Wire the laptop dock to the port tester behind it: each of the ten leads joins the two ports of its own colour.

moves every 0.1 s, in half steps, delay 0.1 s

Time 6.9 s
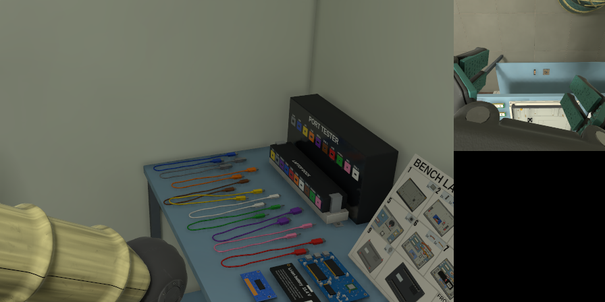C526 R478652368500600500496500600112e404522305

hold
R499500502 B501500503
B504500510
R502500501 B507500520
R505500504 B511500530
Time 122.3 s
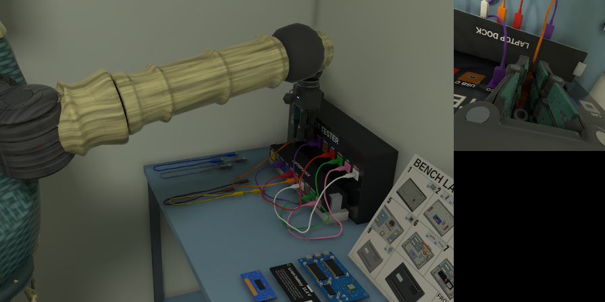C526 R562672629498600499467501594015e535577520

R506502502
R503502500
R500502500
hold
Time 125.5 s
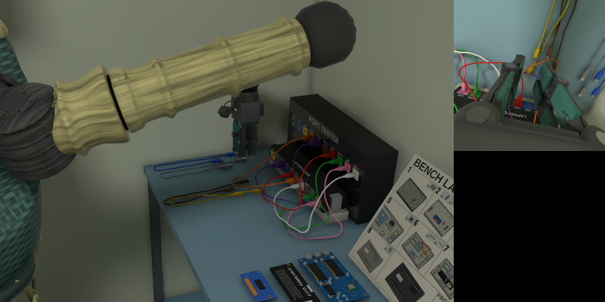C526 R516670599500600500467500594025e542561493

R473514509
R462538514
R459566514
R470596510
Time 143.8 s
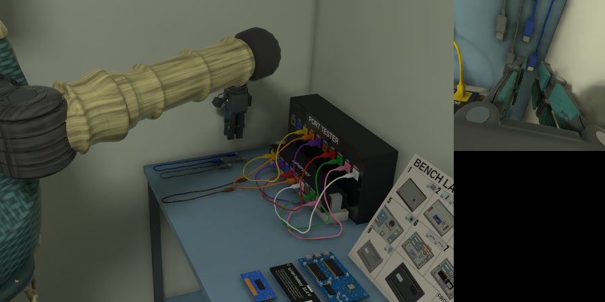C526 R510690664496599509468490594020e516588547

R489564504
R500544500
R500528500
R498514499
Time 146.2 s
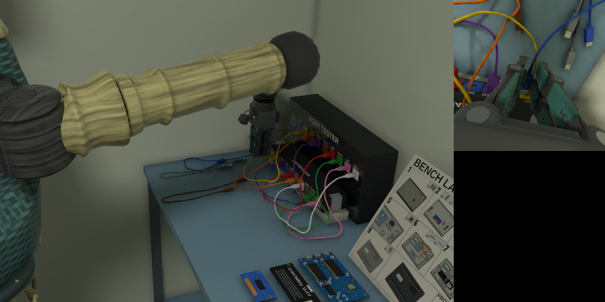C526 R532690634497600508469491595015e533582523

R534506423
R525508441
R516516462
R507524485
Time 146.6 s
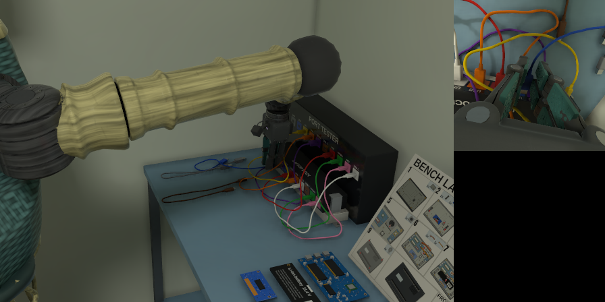C526 R539692619497600508468492595015e540580508

R502522497498500499500
R499512502
hold
hold
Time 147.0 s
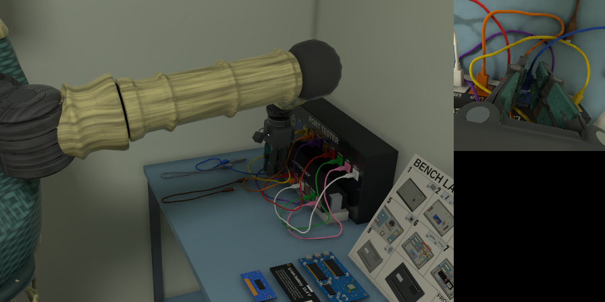C526 R540696618497600507468493595015e541582508

R500498500
hold
hold
hold
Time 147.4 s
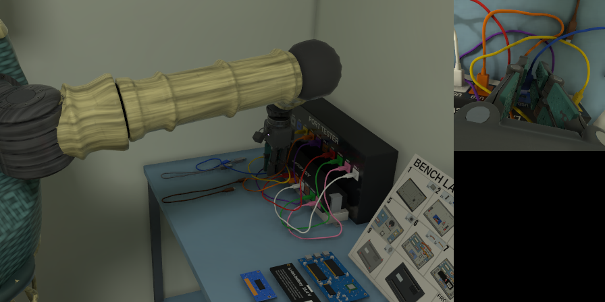C526 R540696618497600507468493595015e541582508

R503498502
R511498506
R515498507
R518500506
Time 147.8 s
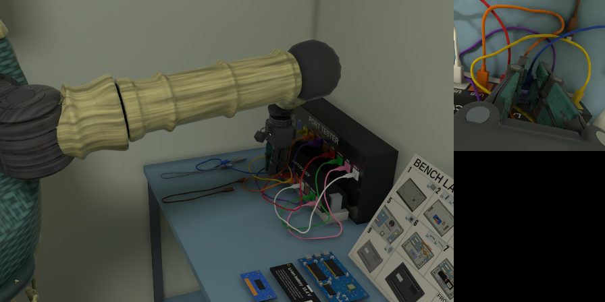C526 R542695618497600507468493595015e541582508

R518500506
R524500508
R526502509
R526502509
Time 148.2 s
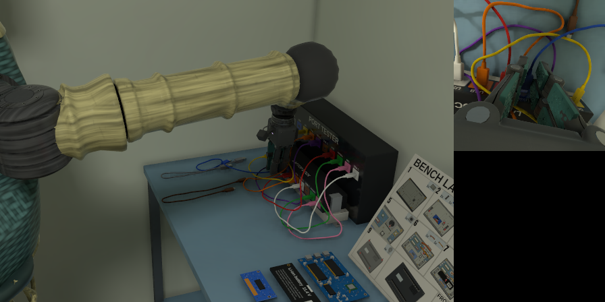C526 R543695619496600506468493595015e540584509

R508502503
R504502501
R500502500
R498500499
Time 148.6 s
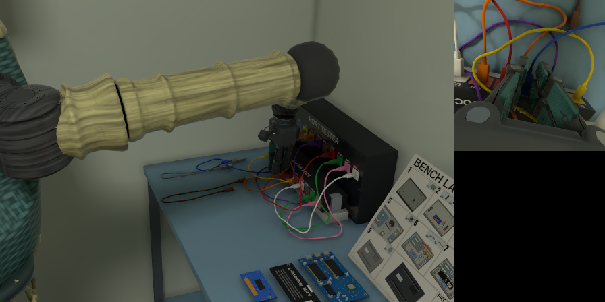C526 R544695619497600507468493594015e540583509

R498500499
hold
hold
R498500499500500500510
R498500499500500500505
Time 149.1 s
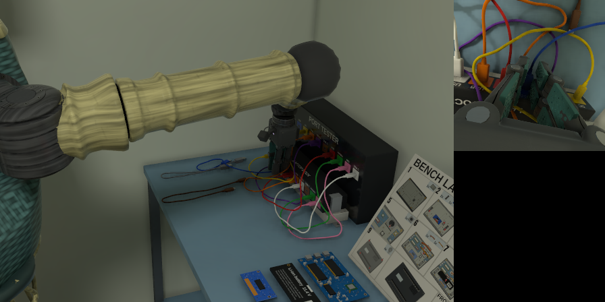C526 R544695619497600507468492594015e541583509

hold
hold
hold
hold
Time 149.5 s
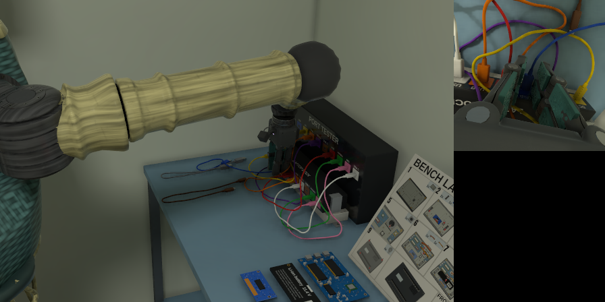C526 R544695619497600507468492594020e541583508

R497492500
R497480500
R500458500
R500432500
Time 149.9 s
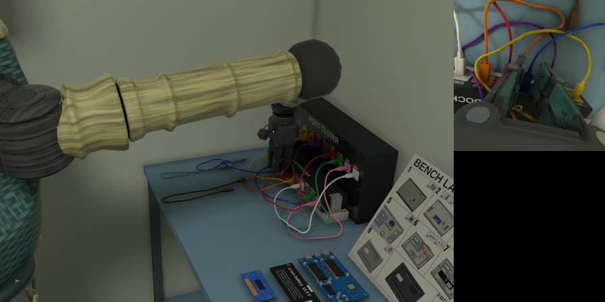C526 R544693619497600507468493594020e541582508

R495414504
R489408511
R468426526497500500500
R443456545496500499500
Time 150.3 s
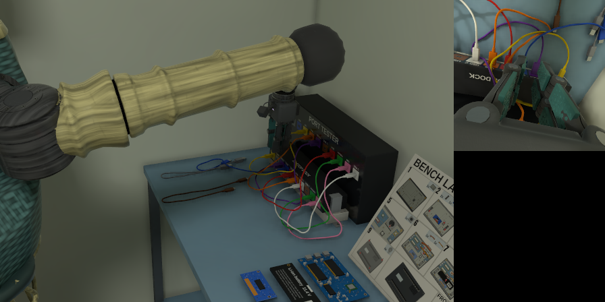C526 R542675621497600507468492595020e541574505

R424480560494500498500
R413492572494498498500
R406498574494498498500
R406500574494500498500
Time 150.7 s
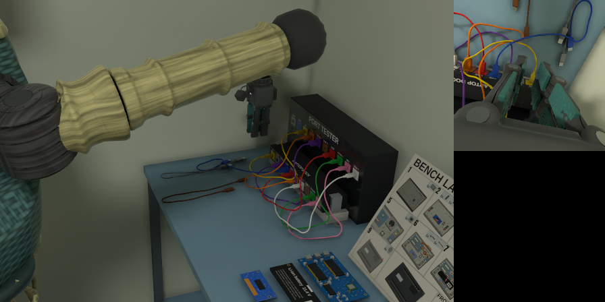C526 R525671634498600503467496594020e534570518

R413508567496500499500
R425520558
R447528540498500499500
R473528519
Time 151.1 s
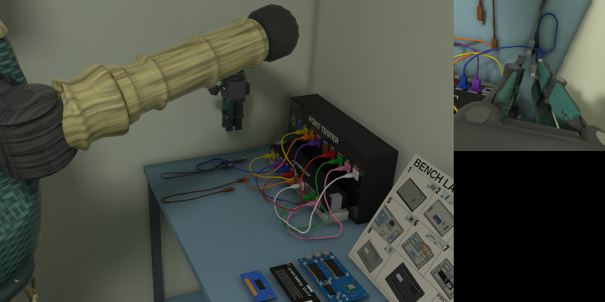C526 R508673648499600500468500595020e523572536

R492520507
hold
hold
hold
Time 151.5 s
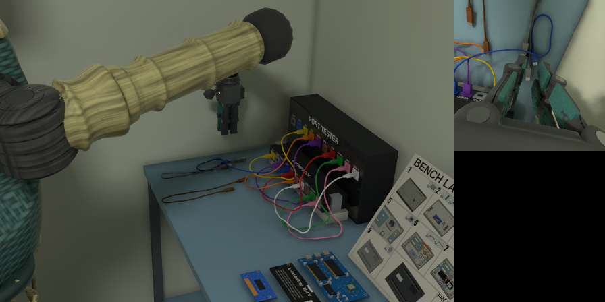C526 R506677650500600500468500595020e521574540

hold
R490506500500494500500
R478516496500488500500
R460532492500478500500
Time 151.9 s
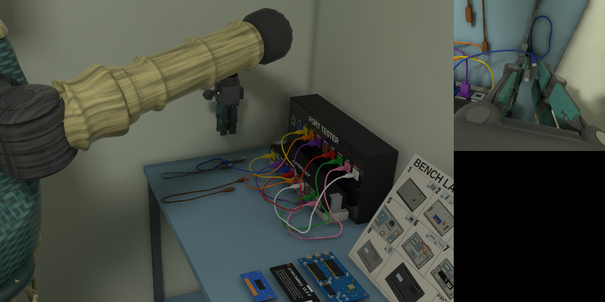C526 R504678650500600500465500594020e521575540

R447548490500470500500
R449570491500472500500
R459586494500478500500
R478584496500486500500
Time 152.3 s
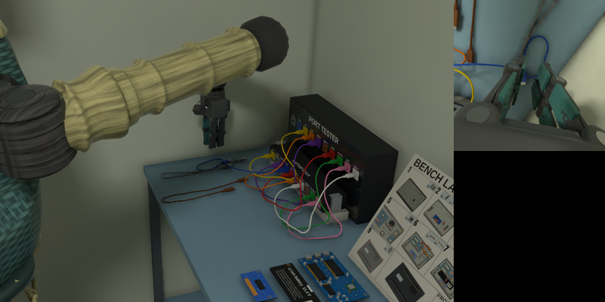C526 R494690648500600499447500585020e519579542

R493570500
R501548498
R504528495500498500500
R510512493500492500500
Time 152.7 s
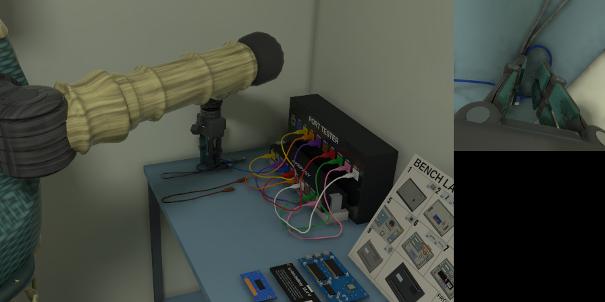C526 R493704647500600499444501583020e518588545

R516504489500490500500
R519504492500488500500
R518506499500486500500
R516504505500488500500
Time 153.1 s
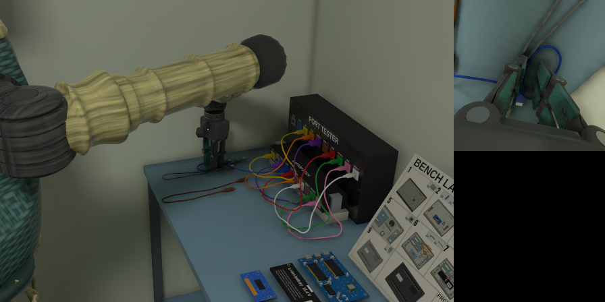C526 R496705646500600499437501578020e519590544

R517502511500490500500
R516502515500490500500
R516498515500492500500
R515500517501494498500
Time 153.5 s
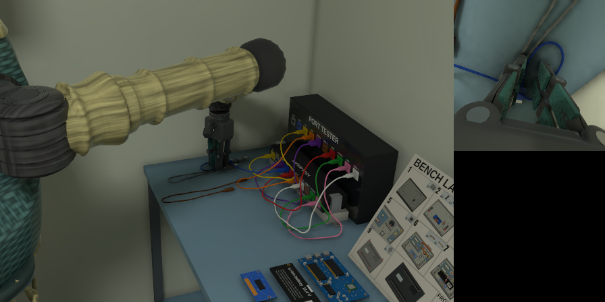C526 R500706648500600499431501572020e519592544

R512502514
R507502508500498500500
hold
hold
